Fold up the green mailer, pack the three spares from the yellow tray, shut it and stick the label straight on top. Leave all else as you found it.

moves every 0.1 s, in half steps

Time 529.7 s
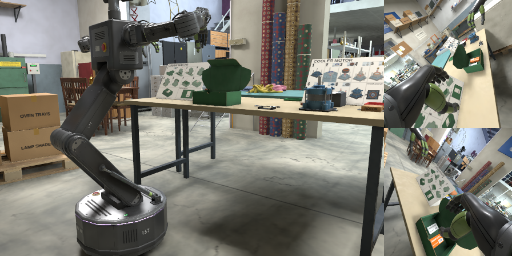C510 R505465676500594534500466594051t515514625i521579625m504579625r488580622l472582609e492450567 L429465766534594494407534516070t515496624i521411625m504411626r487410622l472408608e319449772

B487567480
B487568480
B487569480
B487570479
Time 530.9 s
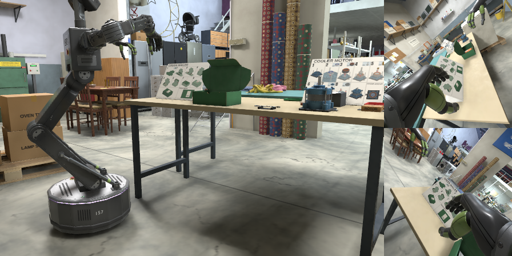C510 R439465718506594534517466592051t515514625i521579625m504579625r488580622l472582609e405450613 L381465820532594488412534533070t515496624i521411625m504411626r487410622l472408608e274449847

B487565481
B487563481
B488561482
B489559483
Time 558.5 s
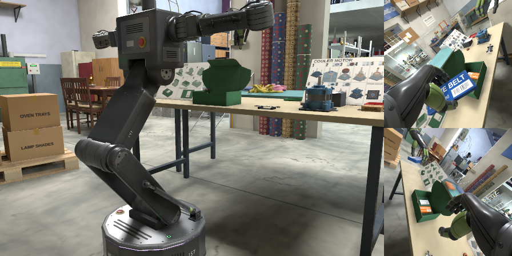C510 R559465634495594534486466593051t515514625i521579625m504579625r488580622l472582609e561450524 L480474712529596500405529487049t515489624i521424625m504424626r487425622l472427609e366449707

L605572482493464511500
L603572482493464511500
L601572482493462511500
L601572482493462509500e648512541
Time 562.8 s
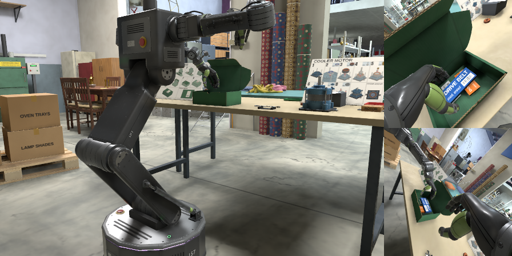C510 R559466634495594534486466593051t515514625i521579625m504579625r488580622l472582609e561450524 L529519706506598479418494444073t515497624i521409625m504409625r488408622l473410609e430460722

hold
hold
hold
R516528525499510518500t500495500i500505500m500505500r500505500l500505500 Lt500487500i500512500m500512500r500512500l499511500
R536558551501522536500
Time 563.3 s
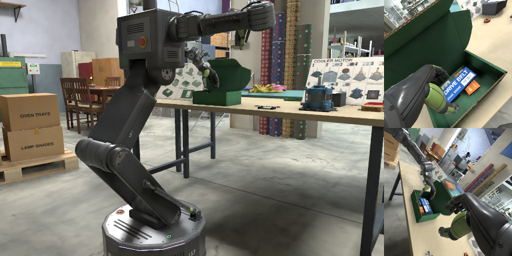C510 R561468636491594534491465593053t515513625i521580625m504580625r488581622l472584609e562451525 L529519706507598479418494444067t515494624i521412626m504413625r488411622l473413610e430461722

R545572563499526542500 Lt500488500i500511500m500512500r500512500l500510499
R545570561499526542500r500501500 Lt500490500i500512500m500512500r500512500l500510500
R541570559501526542500m500501500 Lt500491500i500512500m500512500r500512500l500506500
R541570559501526542500 Lt500491500i500506500m500505500r500505500l500505500
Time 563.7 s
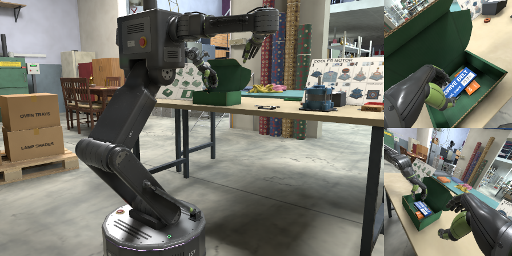C510 R570483650468587537520468592060t515509625i521584625m504584625r488585622l472587609e568454535 L529519706506598479418493444035t515479624i521429626m504430625r488429622l472428609e430461722

R541570559501526542500 Lt500497500i500504500m500504500r500504500l500503500
R543572559501526542500 L498502502498498502500t500497500
R543572559499528542500e521530565 L509524511489494513500t500497499i500503499l500502500
R543572559499526542500 L519546517482490523500t501488497i500507498m500504499
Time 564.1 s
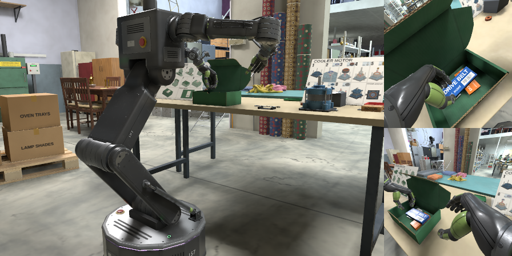C510 R577497661451575544543477587061t515509625i521584625m504584625r488585622l472587609e573460548 L529520707505597478418491443026t515475624i521433626m504433625r488432622l472431609e433461721

R543564563501524536500 L517550515484490521500t500497500i500502500m500501500
R541554565500520530500 L511542509489492513500t501493498i500504499m500502499
R534528572501512518500 L502534506494496506500t499505502i500496501m500498501
R520506573500506506500 L498528502
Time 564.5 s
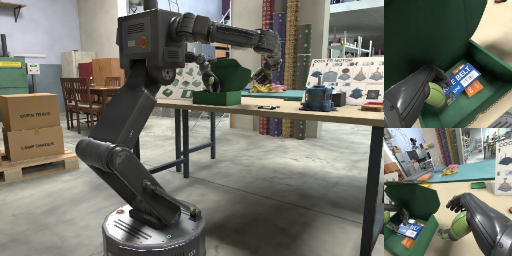C510 R587510678441561553561491579061t515509625i521584625m504584625r488585622l472587609e574470564 L532532709493594466425473440016t516468623i521437624m504435625r488433622l472431609e440465718

R491496563 L496516500
R465494543e505486536 Lt500502500i500499500m500497501
R458496507e504482498 Lr499498501
R464494477500500498500 Lm500496501
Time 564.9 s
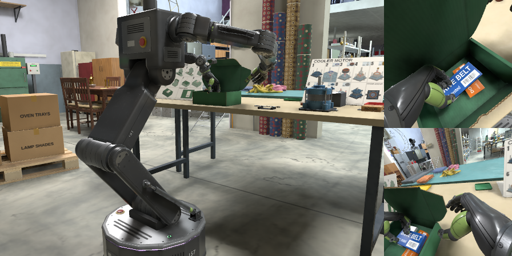C510 R583510686441561553562491578061t515509625i521584625m504584625r488585622l472587609e575468571 L533533709493594467425474440022t515473624i521434625m504437624r488435621l472431609e441466718

R467498462500494498500 Lm500495501
R467500462500488498500 Lm500495502r499497501
R463502469498484496500 Lm500495502
R458502479498482496500 Li500499501m500494502
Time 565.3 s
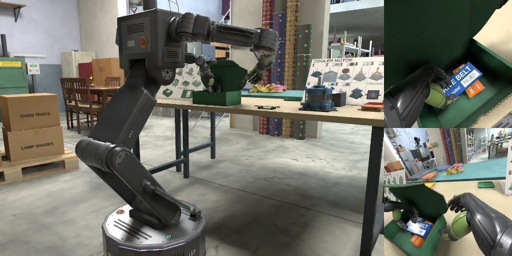C510 R576510679439562549556491582062t515509625i521587625m504584625r488585622l472587609e575468563 L532533709493594467425474440023t515473624i521434625m504436624r487435621l472431609e441466718

R451502490498478496500i500497500 Lr500496501
R448502500498476494500i500496500 Li500498501m500494503
R449498514498478494500 Lm500494503
R452496524500480494500 Lm500494503r500496502
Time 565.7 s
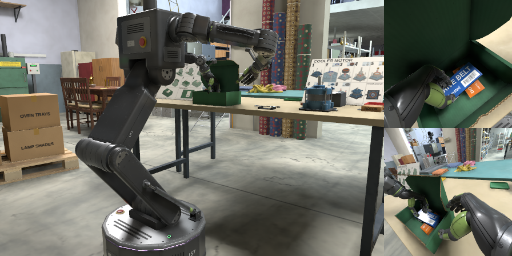C510 R566511677434565538542490590061t515509624i520584625m504584625r488585622l472587609e575469565 L532533709493594467425474440023t515473624i521434626m504435624r488434621l472431609e441466718

R458496531503486492500e503500534 Lm500493503
R465496537507494491500e503498534
R469498542511498491500i501499501 Le502496500
R475500542511500491500i501500501 Lm499492503
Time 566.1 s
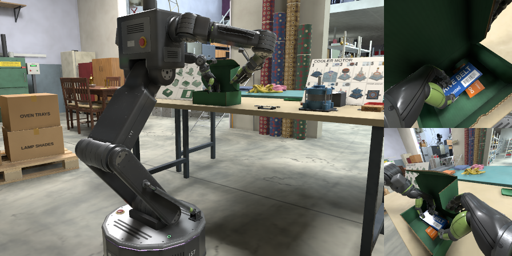C510 R558511685436567537535483592060t515509624i520582625m504584625r488585622l472587609e575469571 L532532709493594467425474440023t515473624i521434626m504435625r488434622l472431609e441465718

R486500525508500493500 Li499498500r499496501
Ri501502500
hold
R498498498498500500500i500502500 Lm500491503
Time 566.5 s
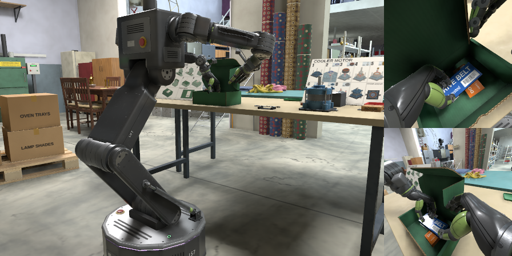C510 R557511688438568539535479591060t515509624i522583626m504584625r488585622l472587609e575470573 L533532709493594467425474440024t515473624i520433626m504435625r487433622l472431609e441465718

R505498488494500504500 Li501499499r500496501
R512496473492500507500i499502499 Li501500499
R519496466490500507500
R524496468490500507500 Li500501500
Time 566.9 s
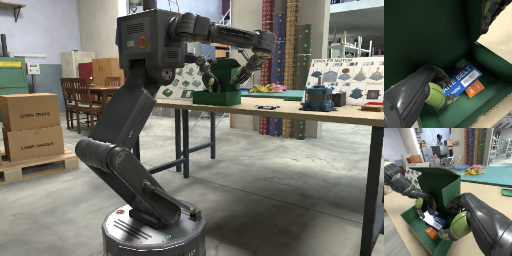C510 R559511683435567536536485592060t515509624i521583625m504584625r488585622l472587609e575469570 L532532709493594467425474440024t515473624i521433625m504435625r487433622l472431609e441465718

R534496469493504509500i500502500 Li500501501m500491503
R538496471495508508500
R525496482 Lm499490503
R508498495i500499500
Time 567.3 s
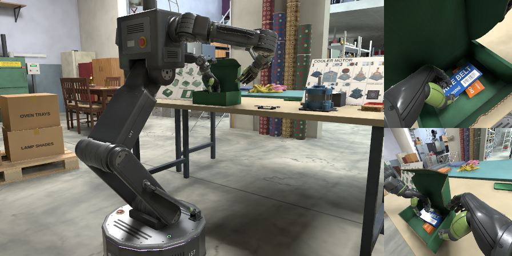C510 R566510678433565536540491591061t515509624i521585625m504584625r488585622l472587609e575468565 L532532709493594467425474440024t515473624i521434626m504434625r487433622l472431609e441465718

hold
hold
R498498500 Lm500490504
hold
R496498502i501500500 Lm500489504
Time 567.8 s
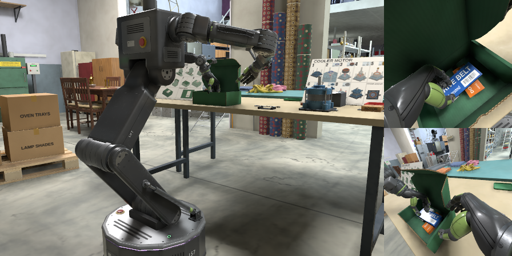C510 R567510678433565536540491591061t515509624i521584625m504584625r488585622l472587609e575469566 L532532709493594467425474440024t515473624i521434626m504434625r487433622l472431609e441465718

hold
hold
Lm499489504
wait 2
R491486467498502496500t500512500i500488500m500488500r500488500l500489500 L485476489504504494500t500512500i500488500m500476502r500485500l500489500
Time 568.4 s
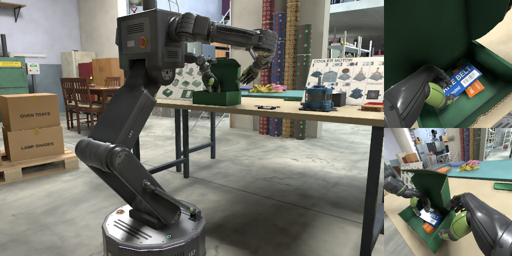C510 R566510678433565536540491591061t515509624i521584625m504584625r488585622l472587609e575469566 L532532709493594467425474440024t515473624i521434626m504434625r487433622l472431609e441465718

R483476435495502492500 L475440482509508489500t500518500i500482500m500470501r501476500l500485500
R461478431489502485500t500511500i500488500m500488500r500488500l500490499e497446438 L461418485511508485500m500476498r500484499l501487500
R436488451480500477500t500510500i500496500m500495500l500491500e502434468 L447420492509508485500m500499498r500496499
R429494489478500474500t500503500i500496500m500495500r500495500l500495500 L436430507507506483500m500509499r500503500l500496500
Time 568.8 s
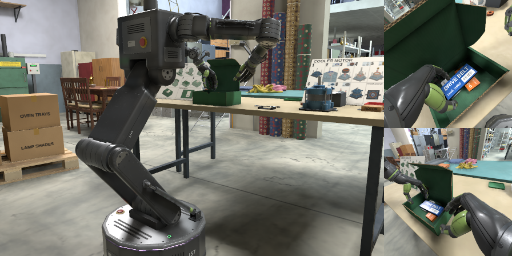C510 R559507665442575531540494591033t515523625i521571625m504571625r488571622l472573609e575458554 L525518707501597475419486442064t515490624i521416626m504406626r488412621l473416609e429459722

R434502527478500474500t500504500i500496500m500496500r500496500l500496500 L432442523503504482500e405480511
R440502557478500474500t501504499i500497500m500498500e513462589 L438462551490496473500m500505500e392496502
R445506572478502472500t502516496i499492499m500496499e509476614 L446488574477490466500e387514495
R444508579478502472500t501506499i500498500m500498500e498482631 L446502586471486462500
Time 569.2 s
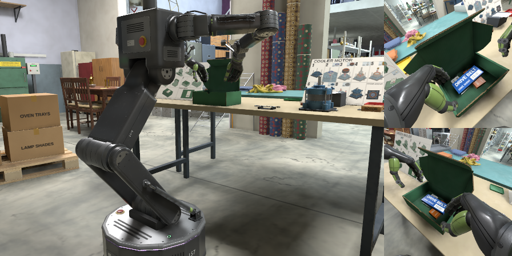C510 R547509675459589517540501592021t516531623i521565625m504567625r488567622l472569609e577449571 L513510717521593470419499441060t515491624i521416626m504415625r488415622l472413609e406458723

R444506575478502472500t501511497i500494498m500496499e486476631 L447502588469484462500
R451508570480502475500t499492502i500503501m500501501e476480626 L447500588469484460500
R465520561481502481500e469490613 L450504586471484460500e440550475
R490534551481504493500i500504501e470504585 L467500587475484464500e470562478
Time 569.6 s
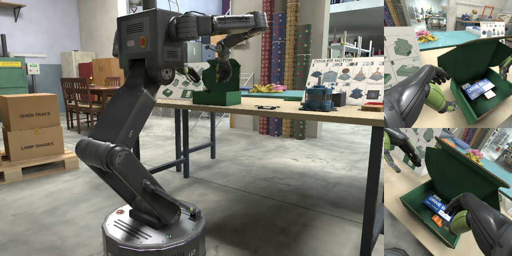C510 R537512690476597503542508591020t515531624i521565625m504565625r488567622l472569609e572445598 L503510736550574455428507431060t515491624i521416626m504416625r488415622l472413609e389465718

R513550537482506503500m500501500e477522562 L486506577478488472500
R526554530483508509500e480528548 L525500558487494483500
R528556528485508511500 L557498536
R520550523488506507500 L562496501
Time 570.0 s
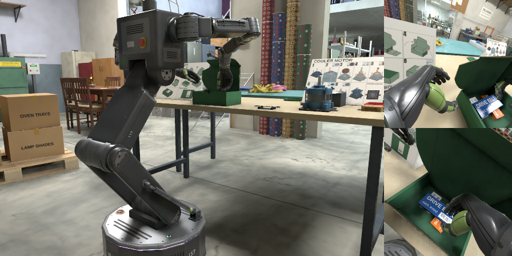C510 R540522697472595492545521587024t515527624i521566625m504566625r488567622l472569609e567451610 L505511749562561451433508426060t515491624i521416626m504416625r488415622l472413609e395475718

R513542513492504505500 L546494470
R504536504 L511496457e494486500
R500528500 L481494455e472484496
R500516498 L467496460502506500500e465490493
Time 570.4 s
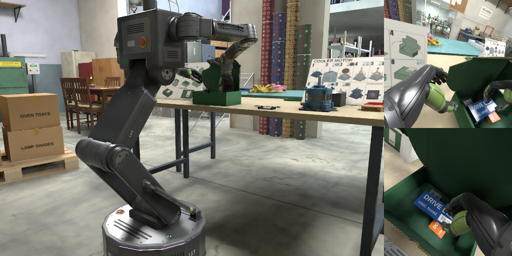C510 R543532700468594487546527584024t515527624i521566625m504565625r488565621l472569609e565456614 L510510743562561451433509426060t515491624i521415626m504416625r488415622l472413609e395473718

L469502460502512502500
Rm500503501r499504501 L479504458502516504500
Rm500504502r499505502 L486504453504520504500i500503500
Rm499505502 L498502452504522504500
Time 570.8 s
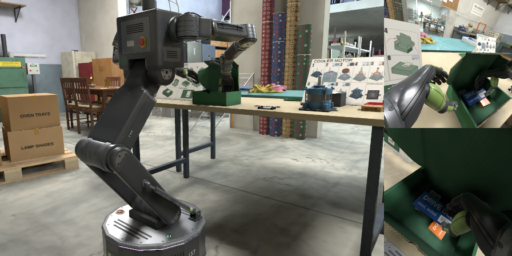C510 R543532700469594488547526585023t515527624i521566625m504563624r488563620l472569609e565456614 L505511735556563446426509434061t515491624i521413625m504416625r488415622l472413609e390472717

Rm499506502r499506503 L508502449504524504500i500505500
Rr499507503 L522500452504522502500
Rm500507503r500508503 L531498458506520500500
Rm500507503 L537496463508514497500i500504500
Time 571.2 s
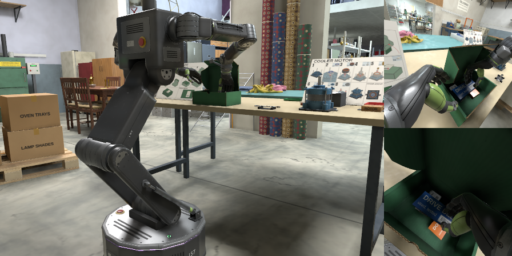C510 R543532700469594488547526584023t515527624i521566625m504564624r488564620l472569609e565456614 L508511725546566440416511447060t515491624i520416625m504416625r488415622l472413609e394474718

Rr499509503 L542496469510506493500
Rm500508503r499510503 L546498476511502491500
L545500482511500491500i501499500
Rm500508503r499510503 L527500492i501497500
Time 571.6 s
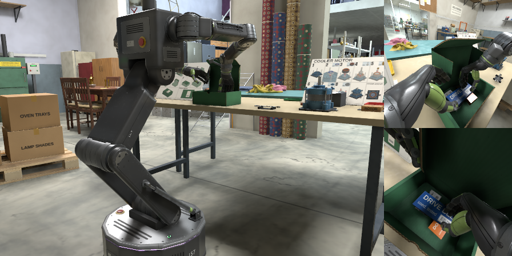C510 R543532700469594488547526584024t515527624i521566625m504565625r488565621l472569609e565456614 L517511720548568444415519450058t515491624i521419625m503417625r488415622l472413609e400476718

Rr499511503 L510498495502500498500
Rm500508503 Li500498500
Rm500509503r499511503 L500498498m501498500
Rr499512503 L486498503496500504500e494490502
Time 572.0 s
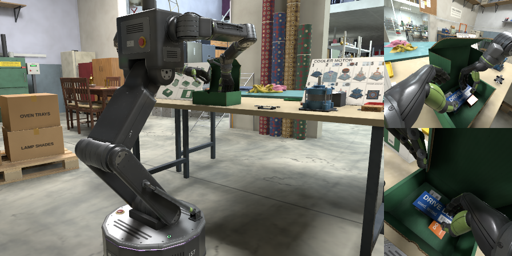C510 R543532700469594488547526584024t515527624i521566625m504565625r488565621l472569609e564456614 L518511720549568445416521450059t515491624i521416625m504417625r488415622l472413609e400477718

L473496508492500507500e482486501
Rm499509503 L465496513493500509500
Rr498512503 L465496519493500509500
Rr498513503 L466496529490496507500i500498500
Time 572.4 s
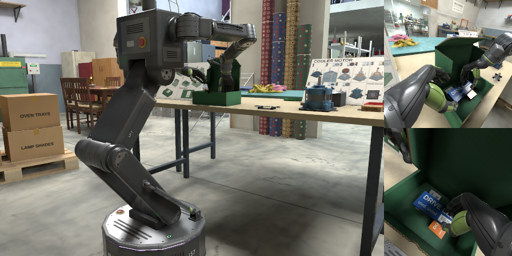C510 R543532700469594488547526584024t515527624i521566625m504566625r488566621l472569609e564456614 L511511723545567441415513449060t515491624i521417625m504415625r488415622l472413609e396474718

L467498535490492505500
Rm500509503 L478498524m500501500
L492498507500498500500
Rr499514503 L502498498
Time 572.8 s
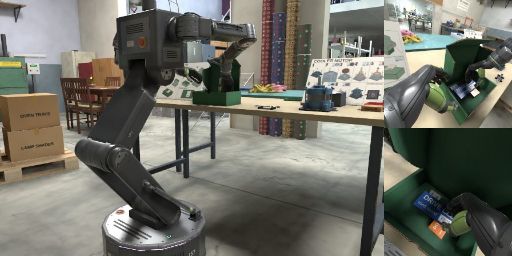C510 R543532700469594488547526584024t515527624i521566625m504566625r487566621l472569609e564456614 L506510728547565440417509445060t515491624i521415625m504416625r488415622l472413609e393474717

Li500501500
Rm500509503
hold
R500508494t500494500i500506500m500515503r499520501l500506500 Lt500495500i500505500m500505500r500505500l500504500
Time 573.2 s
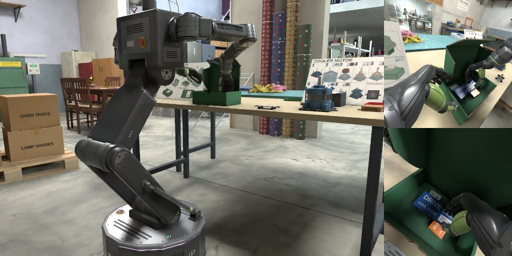C510 R543531700469594488547526584024t515527624i521566625m504567625r488567621l472569609e564456614 L506510728547565440417510445060t515491624i521416625m504416625r488415622l472413609e393474717

R495478484506496498500t500491500i500509500m500520502r499522501l500509500
R488446475514490495500m500520501r499523500 Lt500495500i500505500m500505500r500505500l500504500
R477422464517490493500m500506499r500505499 Lt500496500i500505500m500505500r500505500l500503500
R468416450517490493500m500493498r501491499e524450446 Lt500496500l500504500
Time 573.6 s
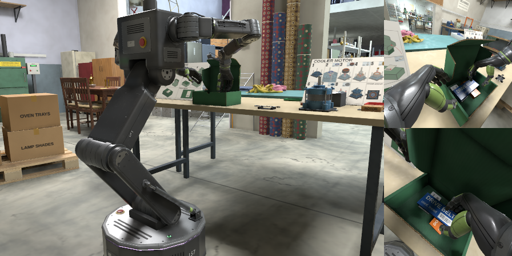C510 R540522696474596494544517588047t515519624i521575625m504586627r487589622l472578609e568450607 L507511728546565440417509445048t515485624i521422625m504422625r488421622l472418610e393474717

R475426438520490494500m500490499r501488500e527460430 Lt500496500i500502500m500501500l500504500
R495438432522492498500r501491500e529476411 Lt501485498i500508499m500504499
R535454429523494506500m500497500r500496500 Lt502476494i500513497m500507498
R569466427521494512500 L498498502t500503500i500499500m499500500
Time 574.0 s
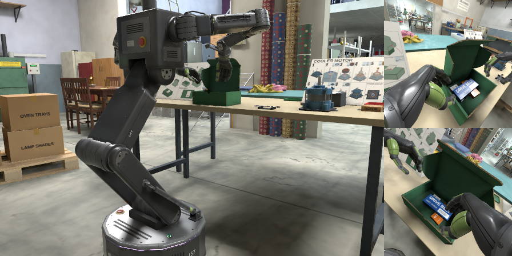C510 R540508683475596509538502592043t515518624i521575625m504576626r488577622l472578609e575444587 L506510728547565440417510445025t516470622i521432624m504428624r488424622l472422610e393473717

R584472425521494514500m500499500 L483490519t499512502
R585470433523496514500 L473478536m500496501
R581472464521496512500e496510420 L489472541508500501500i500497501
R580476500517496511500e498510472 L517472535514500505500
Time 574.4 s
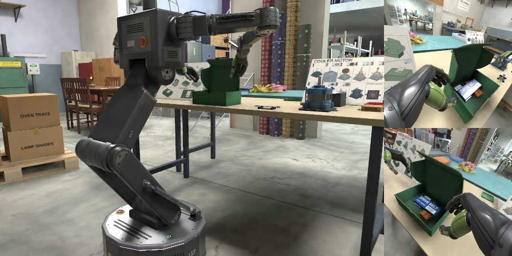C510 R558502671465591523535490593042t515518624i521575625m504575626r487576622l472578609e576447562 L503507735546567442417510446041t515481624i521425625m504425625r488424622l472422610e392472717

R581478540515498507500e504514520 L542474531521498506500e523488506
R579480564513498507500e506522554 L554474530525498506500e552476518
R572482575511498507500e506530572 L558474526525498508500
R564482577510498505500e500528582 L558466524525498506500
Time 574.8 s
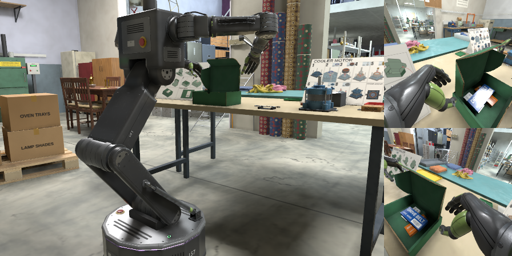C510 R575498684459586530535484592042t515518624i521575625m504575626r487576622l472578609e577452572 L514502742543578455417515447042t515482624i521425626m504425625r488424622l472422610e403467721

R538492575 L551474512521498506500
R510498571 L546478502516498505500
R482500552 L539486485
R468500529 L530492472504500500500
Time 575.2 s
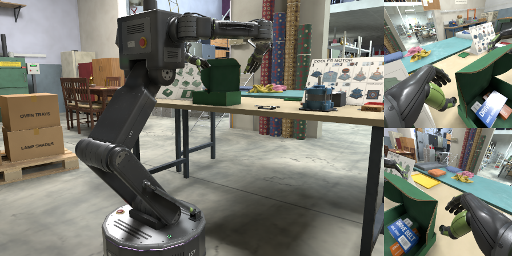C510 R579498699457585532534483592042t515518624i521575625m504575626r487576622l472578609e575455587 L524498743540584464416518448042t515482624i521425626m504425625r488424622l472422610e412464723

R475496512 L516496477
L503496490
hold
hold
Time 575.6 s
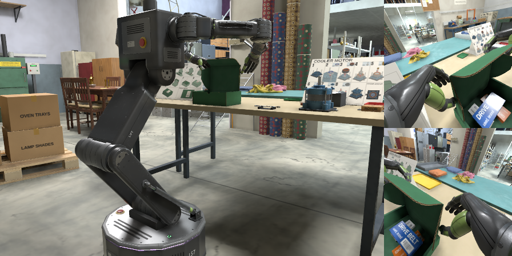C510 R576497700458585532534482592042t515518624i521575625m504575626r487576622l472578609e575454588 L527498741540585465416518448042t514482624i521425626m504425625r488424622l472422610e413463723

hold
Lt501500500
L500498496
R500498496 L502498496
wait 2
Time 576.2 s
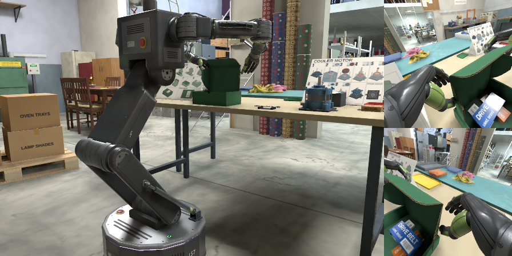C510 R576498700458585532534482592042t515518624i521575625m504575626r487576622l472578609e575454588 L527498741540584465416518448042t515482624i521425626m504425625r488424622l472422610e414463723

Lt502499500
hold
R492498497502500500500 L499496492
R480498496504500500500 L499496484500504498500
